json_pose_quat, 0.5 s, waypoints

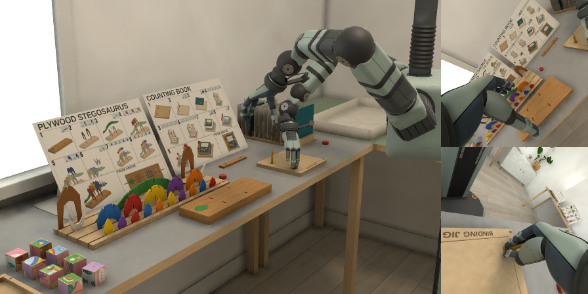R 430 -185 26, 0 0 -100, -29 96 0, 1, tips 12 30 105, 20 43 105, 5 44 105, -8 34 53. L 482 132 266, 1 0 -100, -91 41 -1, 81, tips 13 10 103, 18 -89 104, 3 -89 105, -11 -90 102. Base. Camera 144 1756 694, 26 -92 -30, -96 -27 0
{"right": {"position": [0.430, -0.185, 0.026], "rotation": [0.001, -0.149, 0.989, 0.002], "gripper": 0.001, "thumb": [0.012, 0.030, 0.105], "index": [0.020, 0.043, 0.105], "middle": [0.005, 0.044, 0.105], "ring": [-0.008, 0.034, 0.053]}, "left": {"position": [0.482, 0.132, 0.266], "rotation": [0.003, -0.541, 0.841, -0.002], "gripper": 0.081, "thumb": [0.013, 0.010, 0.103], "index": [0.018, -0.089, 0.104], "middle": [0.003, -0.089, 0.105], "ring": [-0.011, -0.090, 0.102]}, "base": [0.000, 0.000, 0.000]}

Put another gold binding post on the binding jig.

{"right": {"position": [0.430, -0.186, 0.025], "gripper": 0.024, "thumb": [0.012, 0.017, 0.104], "index": [0.019, 0.056, 0.104], "middle": [0.005, 0.057, 0.105], "ring": [-0.008, 0.034, 0.054]}, "left": {"position": [0.482, 0.131, 0.266]}}
